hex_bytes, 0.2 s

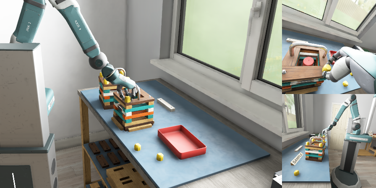R -45 540 1250, 4 96 29, 99 -1 -12, 10, tips 14 28 123, 17 64 124, 6 44 70. Base. Camera 714, 1 38 92, 100 -3 0

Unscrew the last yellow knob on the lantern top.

80F8088058834D53AEFFF80982B7E280F7CE7D78008027DB800800800
